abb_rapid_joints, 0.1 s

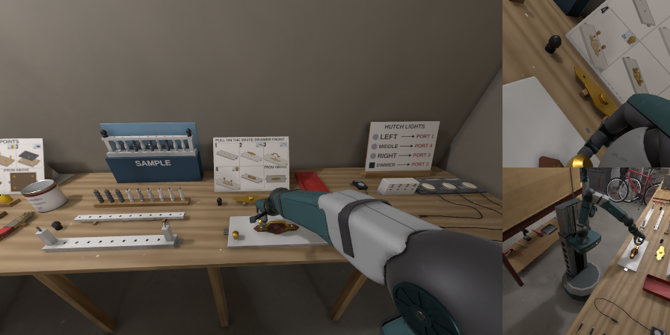R joints -27 6 119 18 0, 496 244 914, 0 0 -100, 89 46 0, 10, tips 16 29 124, 15 65 125, 7 44 66. Torso joints 476. Base. Head 12 31. Camera 28 191 1451, 84 17 -52, 20 -98 0
MoveAbsJ [-27.5,6.1,118.7,18.3,0.2], vmax, fine, tool0;
g_MoveTo 10.3;
Set_thumb [15.6,29.2,123.9];
Set_index [15.2,64.9,125.1];
Set_middle [6.7,44.1,66.0];
Set_torso [476.2];
Set_base [0.0,0.0,0.0];
Set_head [11.5,31.1];

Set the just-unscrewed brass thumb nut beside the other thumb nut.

MoveAbsJ [-29.2,4.7,119.1,19.2,0.0], vmax, fine, tool0;
g_MoveTo 0.0;
Set_thumb [16.3,40.4,120.7];
Set_index [17.0,53.8,121.8];
Set_middle [6.7,44.1,63.4];
Set_base [0.1,0.0,0.0];
Set_head [11.5,31.2];
